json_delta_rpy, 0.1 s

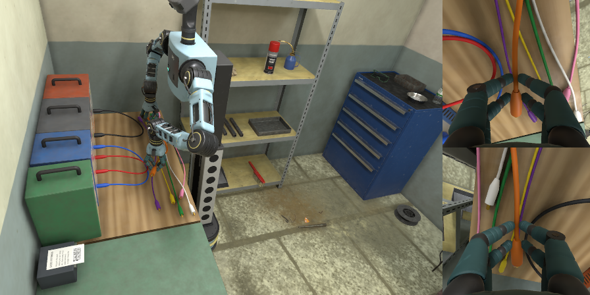R 188 -205 924, 2 -3 -100, 95 31 1, 5, tips 18 -9 131, 19 12 130, -19 15 131, -19 -13 130. L 238 211 935, 3 4 -100, -89 45 -1, 4, tips 19 9 130, 19 -11 130, -19 -15 130, -19 15 130. Base. Camera 457 1322 1916, -36 -72 -60, -93 35 13

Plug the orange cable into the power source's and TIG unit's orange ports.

{"right": {"position": {"x": 11.3, "y": -1.4, "z": 8.6}, "rotation": {"roll": 0.6, "pitch": 0.1, "yaw": 5.6}, "grip": 0.00}, "left": {"position": {"x": 7.6, "y": -21.5, "z": 10.8}, "rotation": {"roll": -0.2, "pitch": -0.3, "yaw": -4.4}, "grip": 0.00}}
